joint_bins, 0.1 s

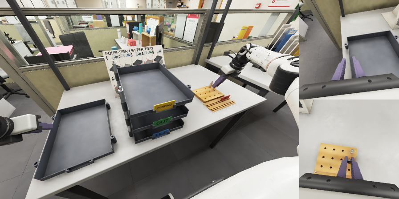R joints 96 57 -111 23 -63 73 -39, 547 -678 63, 31 1 -95, 3 -100 0, 14. L joints 116 63 -124 119 -119 57 68, 542 299 79, 59 2 -81, 3 -100 0, 28. Torso joints 260. Base. Head -21 41. Camera 149 -30 457, 70 -27 -66, -36 -93 0

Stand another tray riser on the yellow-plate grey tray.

150 132 105 155 129 124 147 1 128 128 128 128 128 128 128 55 128 128 128 128 128 128
